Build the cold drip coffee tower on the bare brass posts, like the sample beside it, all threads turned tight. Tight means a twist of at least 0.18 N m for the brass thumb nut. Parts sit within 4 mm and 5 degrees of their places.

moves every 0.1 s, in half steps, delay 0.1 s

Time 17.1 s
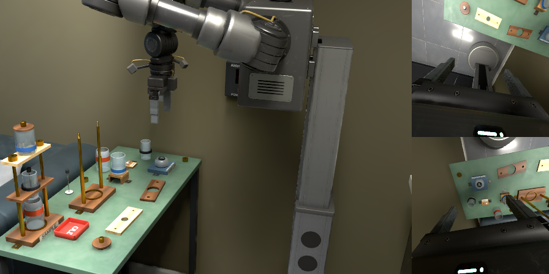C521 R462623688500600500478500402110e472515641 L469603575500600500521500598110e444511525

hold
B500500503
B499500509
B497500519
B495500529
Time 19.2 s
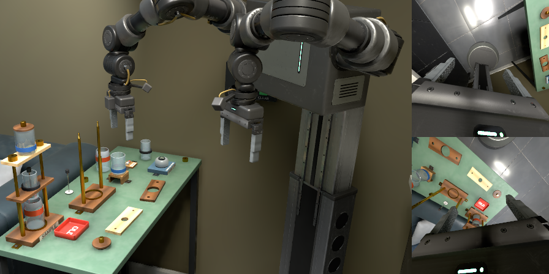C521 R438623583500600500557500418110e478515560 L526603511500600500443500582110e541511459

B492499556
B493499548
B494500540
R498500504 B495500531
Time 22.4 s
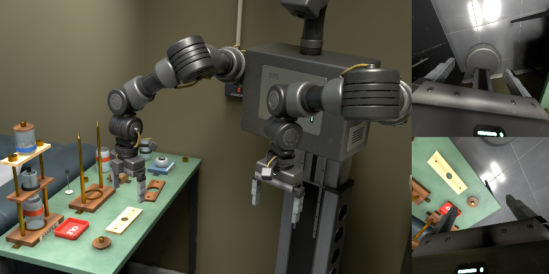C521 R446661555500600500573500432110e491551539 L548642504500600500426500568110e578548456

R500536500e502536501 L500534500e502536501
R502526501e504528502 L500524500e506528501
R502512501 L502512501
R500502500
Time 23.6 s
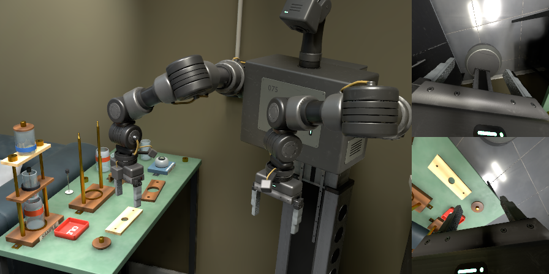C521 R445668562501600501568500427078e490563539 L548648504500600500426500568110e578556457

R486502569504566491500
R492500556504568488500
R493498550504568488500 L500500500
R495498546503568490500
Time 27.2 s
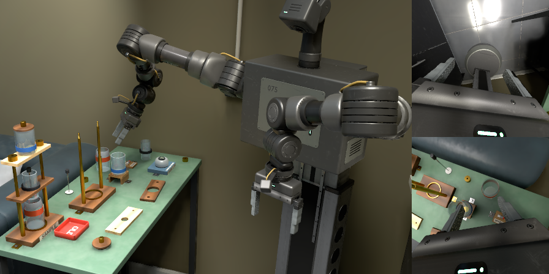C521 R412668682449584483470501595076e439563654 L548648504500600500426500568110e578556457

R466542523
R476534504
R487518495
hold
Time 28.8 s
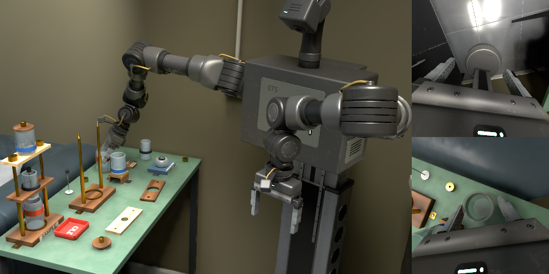C521 R396690684448584484470500595076e441578666 L548648504500600500426500568110e578556457

R501498498500500500460
R500500500500500500460
hold
R502500501500500500460
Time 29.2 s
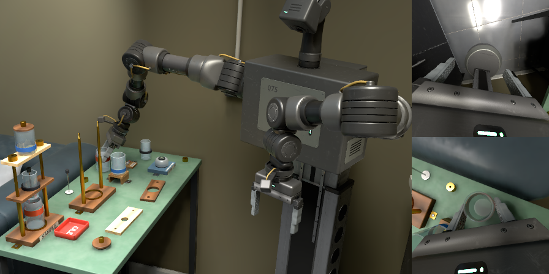C521 R396690684448584484470500595057e441578666 L548648504500600500426500568110e578556457

R502500501500500500490
R502500501500500500490
R500500500500500500490
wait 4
R500476500
R503448499
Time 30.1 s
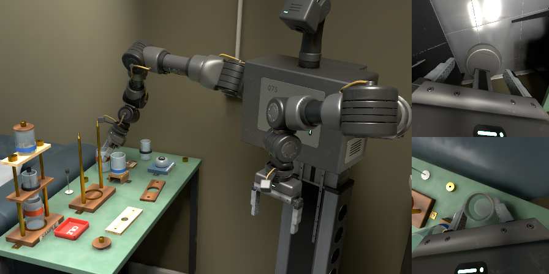C521 R396690684448584484470500595057e441578666 L548648504500600500426500568110e578556457

R506420492500504500500
R514402485500508500500e489428445
R523396476500512500500
R532400467500516500500
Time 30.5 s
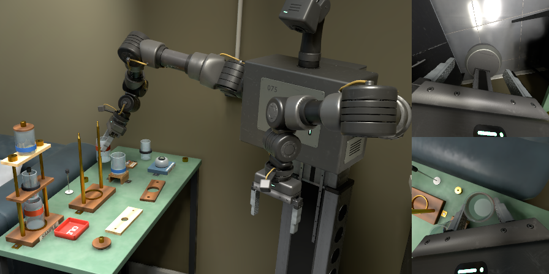C521 R398675683448584485473500596057e439567657 L548648504500600500426500568110e578556457

R539414454500520500500
R543426441500522500500
R548440428500522500500
R548458417500520500500
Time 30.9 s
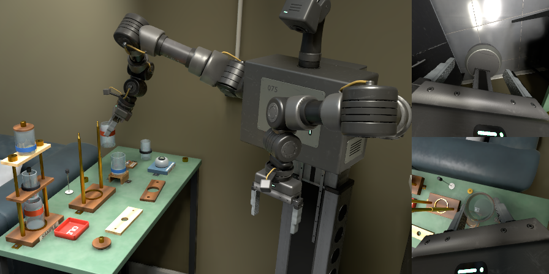C521 R406656674446584493487500599057e439550639 L548648504500600500426500568110e578556457

R546478409500520500500
R540496403498520499500
R530514401498522499500e507508374
R521528401501522498500e513534350
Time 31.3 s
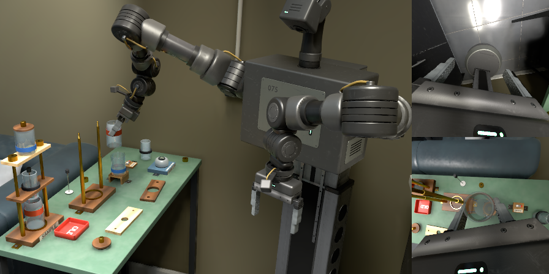C521 R416650655445584501502500600057e441543618 L548648504500600500426500568110e578556457

R510542404501520498500e521566325
R501550409500520500500e538592318
R489562416500520500500e558608323
R477568426500518500500
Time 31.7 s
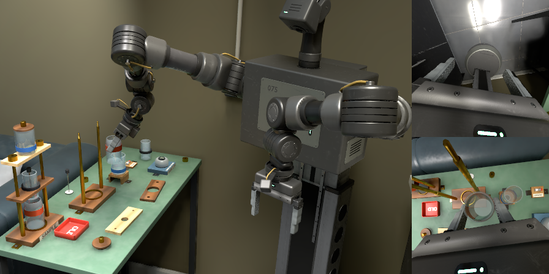C521 R418658634446584510518500598057e446556581 L548648504500600500426500568110e578556457

R463572441498516499500
R449572459497512501500
R443560485
R444548505
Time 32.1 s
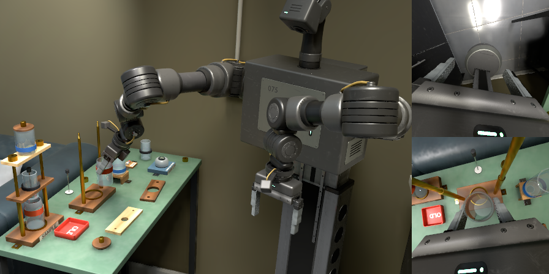C521 R411674621448584516529500596057e458578558 L548648504500600500426500568110e578556457

R455530513
R470518512
R486506506
hold
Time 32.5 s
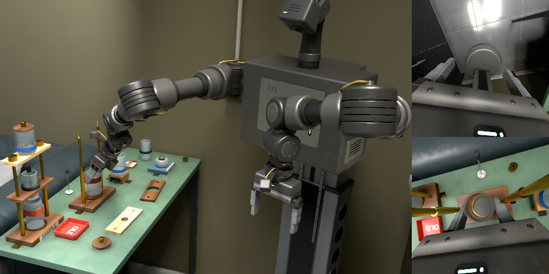C521 R401682622448584516530500596057e455587561 L548648504500600500426500568110e578556457

hold
hold
R499500502
R499502502
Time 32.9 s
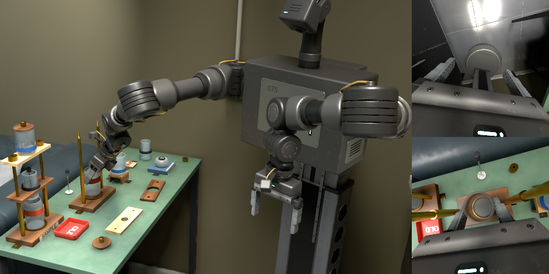C521 R400682622448584516529500596057e454587562 L548648504500600500426500568110e578556457

R500506500
R500508500
R500510500502500501500
R500510500
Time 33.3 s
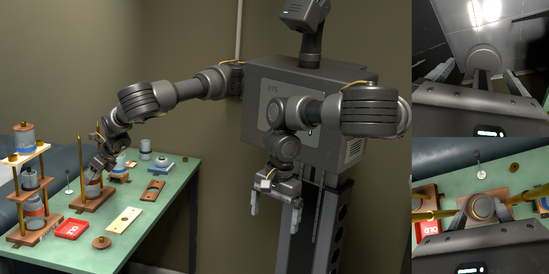C521 R400684622448584516529500596057e454588562 L548648504500600500426500568110e578556457

R503510499
hold
R500498500
hold
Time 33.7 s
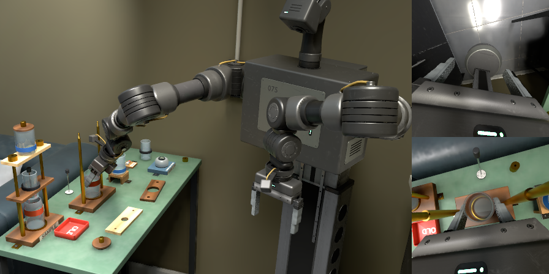C521 R400685622447584516529500596057e455590561 L548648504500600500426500568110e578556457

hold
hold
R502498501
hold
R502500501500500500519
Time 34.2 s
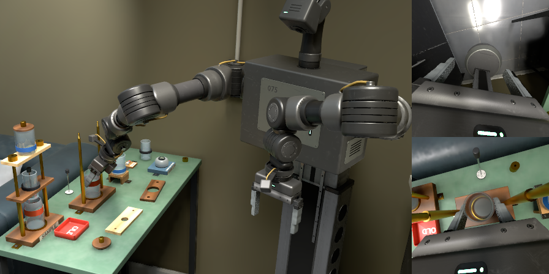C521 R400685622448584516530500596057e455590561 L548648504500600500426500568110e578556457

hold
hold
hold
hold
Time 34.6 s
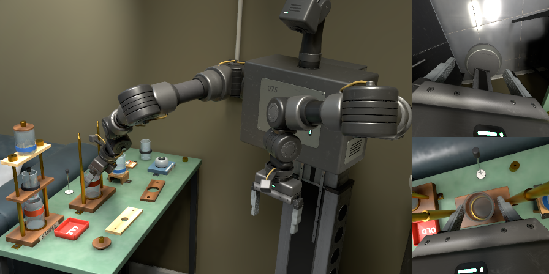C521 R400685622448584516530500596076e455590561 L548648504500600500426500568110e578556457

hold
R501498498
R511482496
R523462494
R539440488500498500500
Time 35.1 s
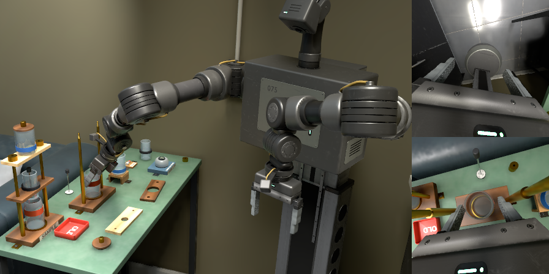C521 R402682622448584516530500596076e455589561 L548648504500600500426500568110e578556457

R554428487499494497500
R566448497498476490500e481424529
R572480509497456483500e440430584
R564504514498446481500e426438617
